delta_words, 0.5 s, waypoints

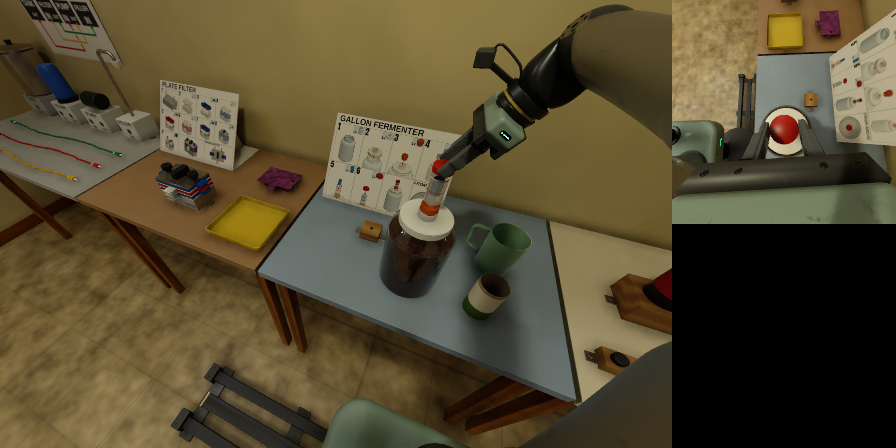R 205 270 416, -49 86 18, 34 0 94, 40. Base. Camera 649, 0 72 69, 100 0 0

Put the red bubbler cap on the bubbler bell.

R left 1 down 8 close 10
